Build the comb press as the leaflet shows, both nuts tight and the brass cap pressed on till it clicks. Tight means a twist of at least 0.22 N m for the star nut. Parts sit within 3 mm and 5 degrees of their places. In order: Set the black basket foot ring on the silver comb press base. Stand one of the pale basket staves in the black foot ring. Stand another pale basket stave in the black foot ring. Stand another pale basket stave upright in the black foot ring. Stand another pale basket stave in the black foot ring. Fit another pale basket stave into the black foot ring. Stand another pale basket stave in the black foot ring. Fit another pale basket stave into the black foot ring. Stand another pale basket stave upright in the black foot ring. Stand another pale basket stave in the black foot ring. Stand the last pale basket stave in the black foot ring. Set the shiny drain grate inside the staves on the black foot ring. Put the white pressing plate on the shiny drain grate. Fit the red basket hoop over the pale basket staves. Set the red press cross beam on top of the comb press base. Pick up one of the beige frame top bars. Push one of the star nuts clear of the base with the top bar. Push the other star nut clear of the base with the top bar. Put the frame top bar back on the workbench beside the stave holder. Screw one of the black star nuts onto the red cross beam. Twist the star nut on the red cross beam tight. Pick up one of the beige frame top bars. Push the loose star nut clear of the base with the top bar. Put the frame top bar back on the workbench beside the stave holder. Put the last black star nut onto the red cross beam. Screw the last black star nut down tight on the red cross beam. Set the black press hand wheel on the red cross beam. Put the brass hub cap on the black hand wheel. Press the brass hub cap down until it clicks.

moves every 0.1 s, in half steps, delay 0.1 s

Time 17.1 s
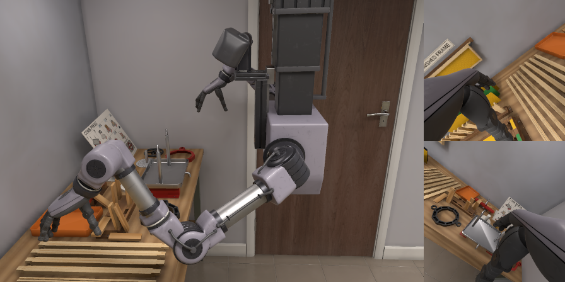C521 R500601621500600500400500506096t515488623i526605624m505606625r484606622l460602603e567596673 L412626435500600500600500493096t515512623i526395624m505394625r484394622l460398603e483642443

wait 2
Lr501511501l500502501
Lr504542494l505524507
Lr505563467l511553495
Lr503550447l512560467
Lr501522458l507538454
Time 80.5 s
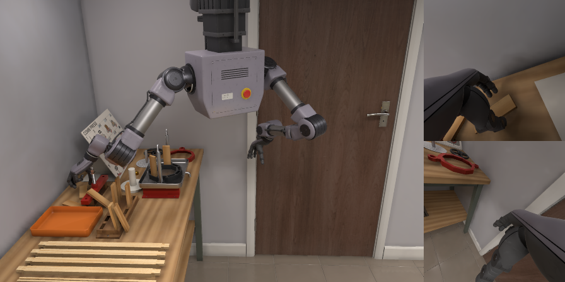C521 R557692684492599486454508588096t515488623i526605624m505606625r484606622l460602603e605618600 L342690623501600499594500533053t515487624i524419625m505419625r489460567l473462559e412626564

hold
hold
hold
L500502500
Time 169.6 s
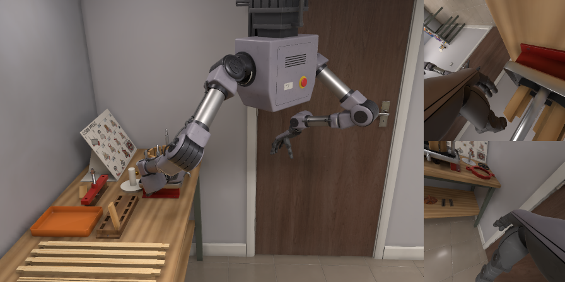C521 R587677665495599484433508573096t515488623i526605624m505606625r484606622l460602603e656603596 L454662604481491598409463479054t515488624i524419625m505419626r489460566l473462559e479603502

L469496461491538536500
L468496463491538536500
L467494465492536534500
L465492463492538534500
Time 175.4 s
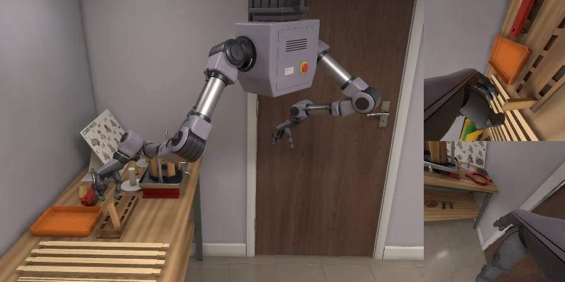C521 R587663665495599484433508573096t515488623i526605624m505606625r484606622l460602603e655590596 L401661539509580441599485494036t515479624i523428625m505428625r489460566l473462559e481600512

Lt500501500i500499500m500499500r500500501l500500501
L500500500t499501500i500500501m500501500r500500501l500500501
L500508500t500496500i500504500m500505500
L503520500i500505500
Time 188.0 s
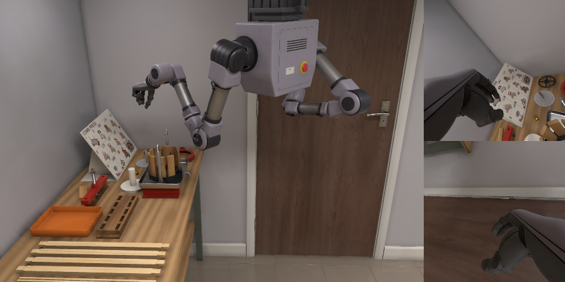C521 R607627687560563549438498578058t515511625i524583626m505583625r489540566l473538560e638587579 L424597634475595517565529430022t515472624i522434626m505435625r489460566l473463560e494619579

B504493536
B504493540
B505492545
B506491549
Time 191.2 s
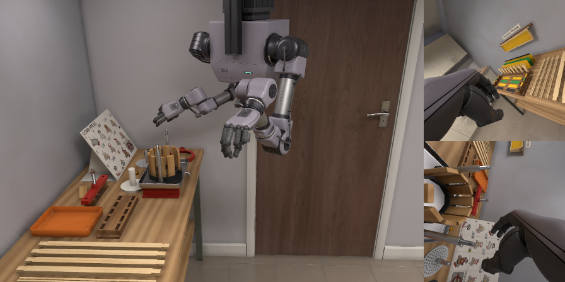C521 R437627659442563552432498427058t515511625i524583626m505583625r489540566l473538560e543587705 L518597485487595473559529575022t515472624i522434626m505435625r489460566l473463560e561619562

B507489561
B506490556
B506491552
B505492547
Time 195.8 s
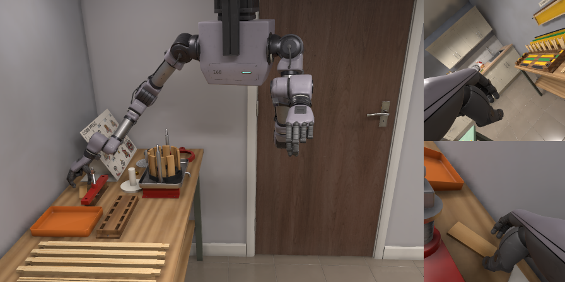C521 R341691625500600500406500467051t515515625i524581626m505581625r489540566l473538559e420597672 L559597486498595470529529591022t515472624i522434626m505435625r489460566l473463560e573619574

R500512500l500500501
R500512500i500501500m500501500
R500512500
R500512500
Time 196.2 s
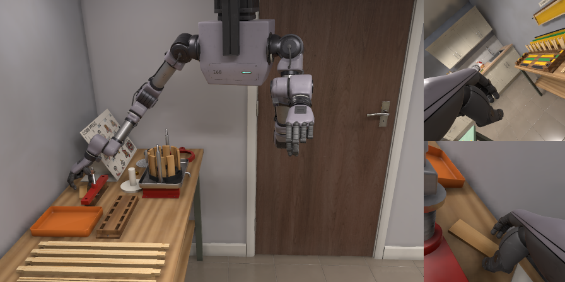C521 R341693625500600500406500467053t515513625i523580626m505581625r489540567l473538560e421599670 L559597487498595470529529591022t515472624i522434626m505435625r489460566l473463560e573619574

R500512500
R500512500
R500510500
R500512503
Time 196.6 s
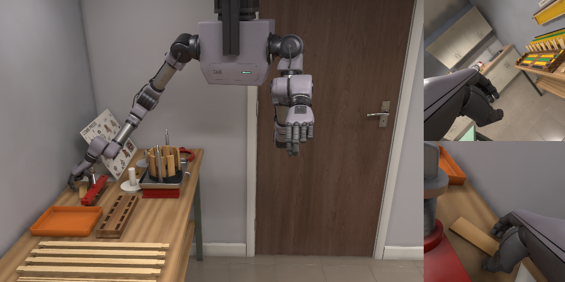C521 R341696625500600500406500467053t515513625i524581626m505581625r489540567l473538560e422601667 L559597487498595470529529591022t515472624i522434626m505435625r489460566l473463560e573619574

R502500501
hold
Rt500501500
hold
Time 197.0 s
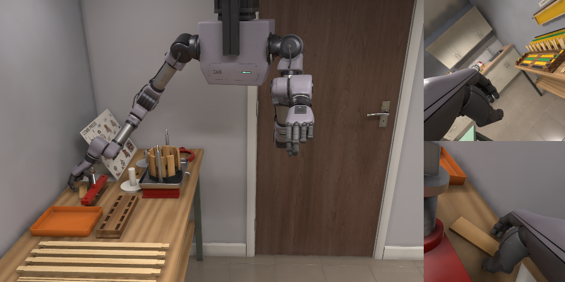C521 R341696625500600500406500467054t515512625i524581626m505581625r489540567l473538560e422601667 L559597487498596470529529591022t515472624i522434626m505435625r489460566l473463560e573619574

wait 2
Rt500503500i500497500m500497500
Rt500505500i500495500m500495500
Rm500495500
Rt500505500i499495500m500495500
Rt500504500i499494500m500495500
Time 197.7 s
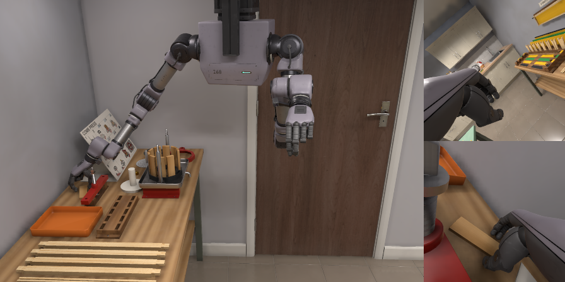C521 R341696625500600500406500467046t515516625i523577626m505576625r489540567l473538560e422601667 L559597486498595470529529591022t515472624i522434626m505435625r489460566l473463560e573619574

Rt500504500i499494500m500495500
R502502501t500504500i499494500m500495500
Rt500505500i499494500m500495500
Rt500505500i499493500m500495500
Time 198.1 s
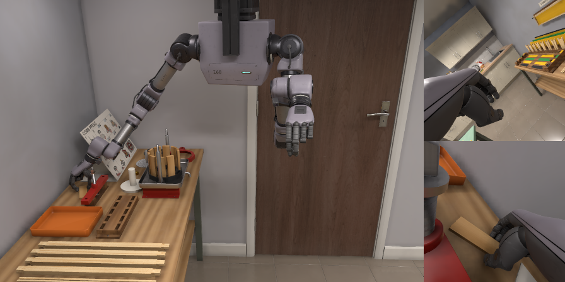C521 R341696625500600500406500467036t515520625i523572626m505571625r489540567l473538560e422601667 L559597486498595470529529591022t515472624i522434626m505435625r489460566l473463560e573619574

R502502501t500500499i500495500m500501500
Rt501511497i500494498m500495498r500500499l500500499
Rt502524494i499489496m500490496r500500497l500500497
Rt503534489i499484494m500485494
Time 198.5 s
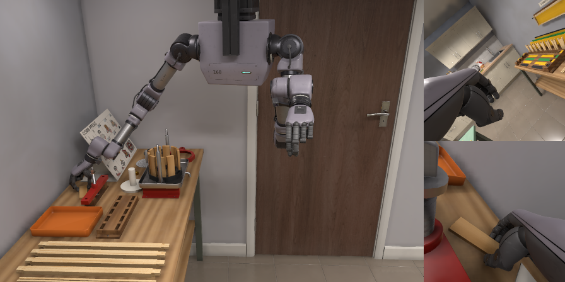C521 R341696625500600500406500467034t515520625i522568626m505569626r489540567l473538560e422601667 L559597486498595470529529591022t515472624i522434626m505435625r489460566l473463560e573619574

Rt503532490r500500497l500500497
Ri499483495m500485494r500500497l500500498
Rr500500497l500500498
Rr500500497l500500498
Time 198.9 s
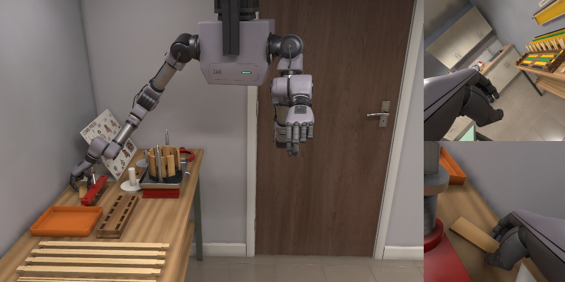C521 R341696625500600500406500467030t515523624i522568625m505568625r489540563l473538556e422601667 L559597486498595470529529591022t515472624i522434626m505435625r489460566l473463560e573619574

hold
Rr500501497l500501498
hold
hold
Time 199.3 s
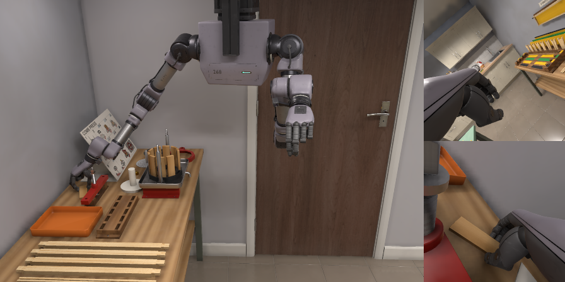C521 R341696625500600500406500467030t515523624i522568625m505568625r488541559l473538553e422601667 L559597486498595470529529591022t515472624i522434626m505435625r489460566l473463560e573619574

Rr500501498l500501498
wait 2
R500498500
R499488502
R498472496500498503500
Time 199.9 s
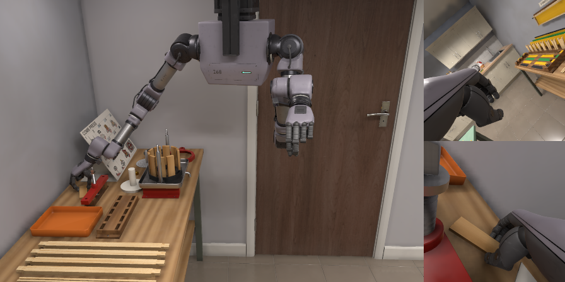C521 R342695625500600500406500467030t515523624i522568625m505568625r488542556l472539551e422601667 L559597486498595470529529591022t515472624i522434626m505435625r489460566l473463560e573619574

R495454484502496507500
R495442464504492511500
R496436442507486518500
R501432426510482523500
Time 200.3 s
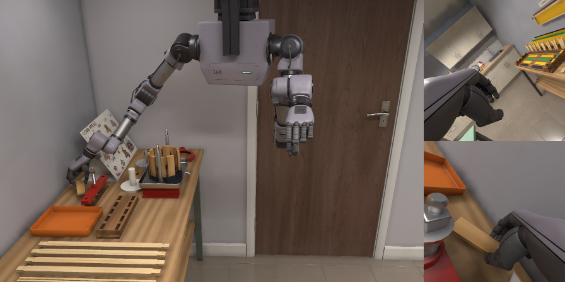C521 R340685620494600503407495463030t515523624i522568625m505568625r488542556l472539551e419596672 L559597487497596470529529591022t515472624i522434626m505435625r489460566l473463560e573619574

R511430418512482524500
R524430418515482524500
R541434423516482522500
R553438430514484521500
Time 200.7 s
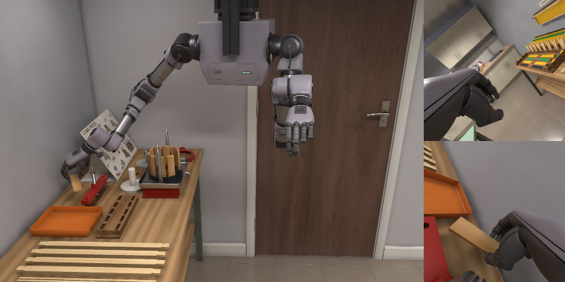C521 R342672605478597510414485452030t515523624i522568625m505568625r488542556l472539551e418594673 L559597486498595470529529591022t515472624i522434626m505435625r489460566l473463560e573619574

R567442435514484518500
R576448442515484516500
R584454445515484514500
R588458446515486514500
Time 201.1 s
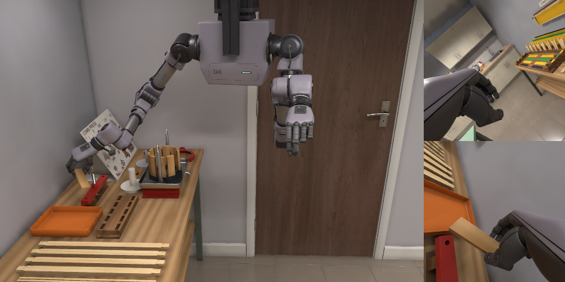C521 R357658591462591517424479438030t515523624i522568625m505568625r488542556l472539551e422599672 L559597487498595470529529591022t515472624i522434626m505435625r489460566l473463560e573619574

R590460450515486514500
R592462452515486516500
R590464450516486519500t504532489r500501499l500501500
R587470448519486522500
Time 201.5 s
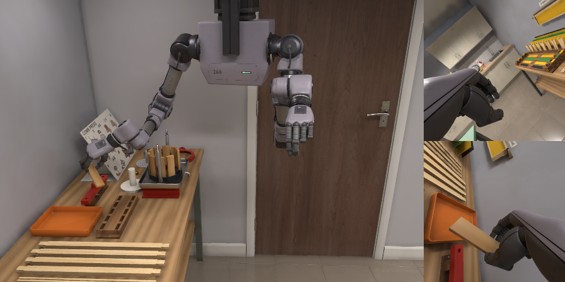C521 R375649580449583522433478429030t515523624i522568625m505568625r488542556l472539551e438611666 L559597487498595470529529591022t515472624i522434626m505435625r489460566l473463560e573619574

R580480447524486528500
R574492448529484532500
R560510450530482533500
R552524451532478534500
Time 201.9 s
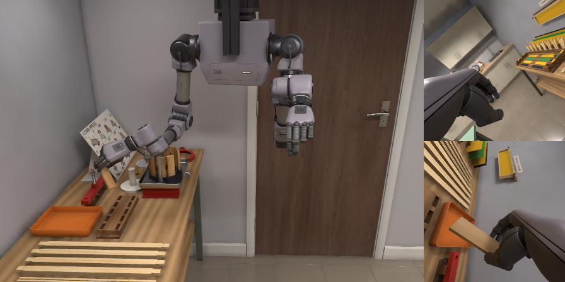C521 R391645569431566530446480418030t515523624i522568625m505568625r488543555l472540551e463622652 L559597486498595470529529591022t515472624i522434626m505435625r489460566l473463560e573619574

R545536454532476534500
R541542456530476533500
R537548458527474533500
R537552461526472535500
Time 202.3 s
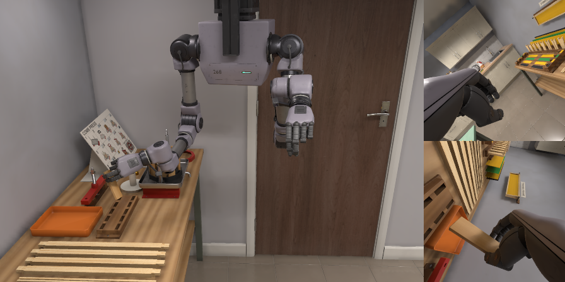C521 R400651559413540530464489407030t515523624i522568625m505568625r488543555l472540551e475624644 L559597486498595470529529591022t515472624i522434626m505435625r489460566l473463560e573619574

R535554467525472536500
R532552471519472534500
R524548478513474532500
R516542485507478528500
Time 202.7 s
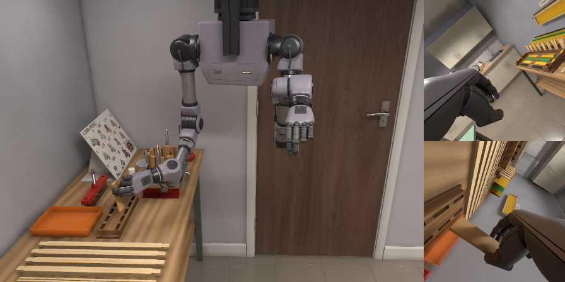C521 R407660551402512516484499401030t515523624i522568625m505568625r488543555l472540551e476624641 L559597486498595470529529591022t515472624i522434626m505435625r489460566l473463560e573619574

R508532493504484518500
R501520498
R499510502500496503500
hold
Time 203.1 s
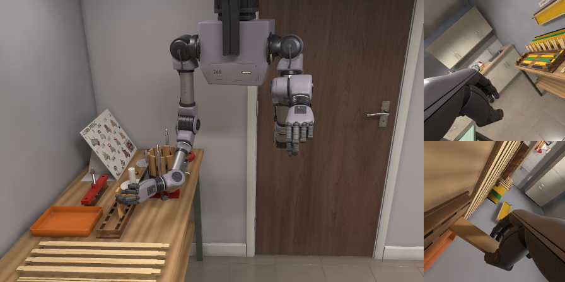C521 R409666549400500507493500400030t515523624i522568625m505568625r488543555l472540551e472624639 L559597487498596470529529591022t515472624i522434626m505435625r489460566l473463560e573619574

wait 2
R500500500
hold
R500504500
R500508500
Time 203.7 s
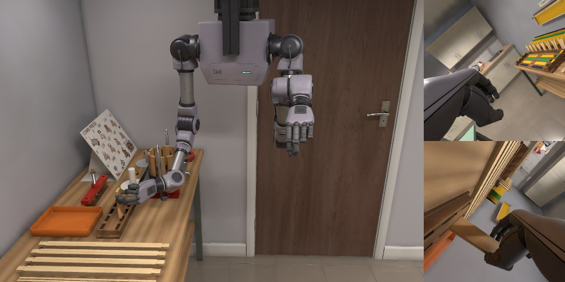C521 R409666549400500506494500400030t515523624i522568625m505568625r488543555l472540551e472624639 L559597487498595470529529591022t515472624i522434626m505435625r489460566l473463560e573619574

R502510501
R502510501497500500500
R500512500
R498512499t505531489
